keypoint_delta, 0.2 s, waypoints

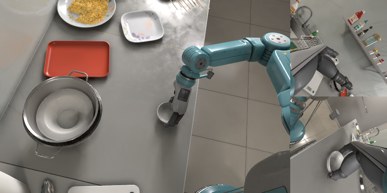R 150 858 390, -28 96 4, -14 0 -99, 73, tips 16 4 125, 21 91 126, 4 93 125. L 135 360 -91, -48 -1 88, 85 -25 46, 96, tips 15 12 123, 21 -106 124, 4 -106 125. Camera 886, 6 88 46, 100 -7 0

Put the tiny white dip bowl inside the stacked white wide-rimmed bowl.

R497492499498500486501500515t503539495i499474498m500484498
